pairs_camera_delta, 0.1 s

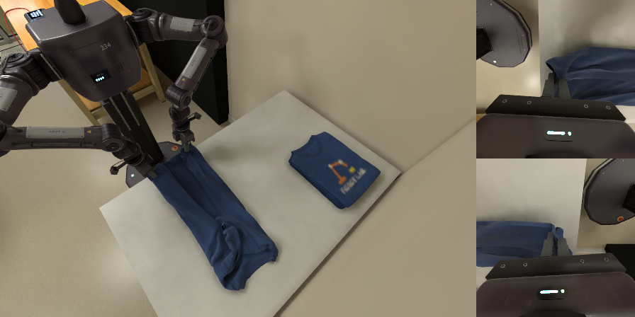R -375 69 982, 18 51 84, -65 -58 49, 6. L -246 -48 1053, -5 68 73, 66 58 -49, 6. Base. Camera 942, 0 -54 -84

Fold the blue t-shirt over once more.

R: position x=-3 y=-6 z=-4 rotation rx=+0.1 ry=-0.5 rz=+0.3 grip=+1 | L: position x=+6 y=-10 z=+1 rotation rx=+0.7 ry=+0.0 rz=+0.1 grip=+1 | base forward=+0 left=+0 turn_left=+0.0
